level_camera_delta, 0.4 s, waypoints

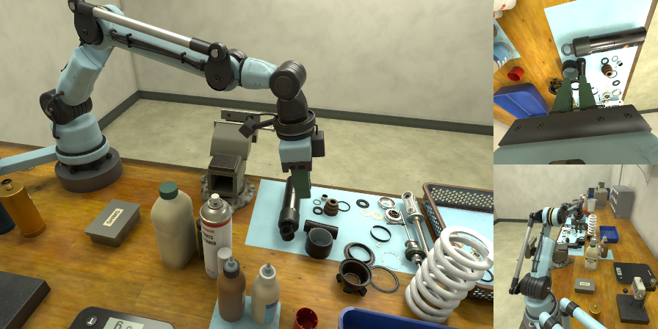R 117 366 426, 23 97 -5, 20 0 98, 16. Camera 509, 1 59 81, 100 -2 0

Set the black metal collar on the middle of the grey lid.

R529547485500511500569
